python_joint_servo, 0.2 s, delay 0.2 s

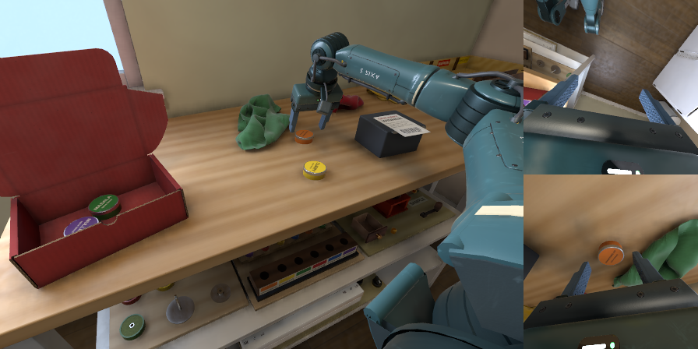R joints 102 69 -94 73 -97 80 -151, 538 -541 51, 31 -14 -94, 42 91 0, 75. L joints 6 120 28 123 -47 98 -138, 281 308 192, 0 0 -100, 0 100 0, 110. Torso joints 266. Base. Head -37 36. Camera 99 -53 350, 65 -49 -58, -60 -80 0
right.servo_j([1.774, 1.208, -1.640, 1.276, -1.701, 1.401, -2.638])
right.gripper.move(0.075)
left.servo_j([0.099, 2.089, 0.480, 2.140, -0.816, 1.716, -2.410])
left.gripper.move(0.110)
torso.move(0.266)
base.move(0.000, 0.000, 0.000)
head.move(-0.648, 0.621)

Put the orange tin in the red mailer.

right.servo_j([1.710, 1.176, -1.662, 1.214, -1.689, 1.315, -2.662])
right.gripper.move(0.034)
left.servo_j([0.099, 2.090, 0.481, 2.138, -0.815, 1.717, -2.411])
